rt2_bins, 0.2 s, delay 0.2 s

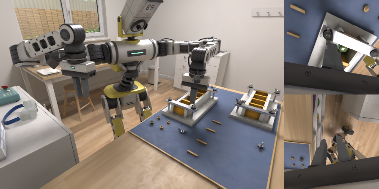R 330 -350 201, 0 0 -100, -78 -62 0, 22. L 450 109 111, 0 -1 -100, -87 -49 0, 0. Base. Camera 904 -432 452, -78 46 -42, 50 86 1

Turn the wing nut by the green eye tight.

0 128 128 128 128 128 128 205 142 123 128 128 128 128 254 128 128 128
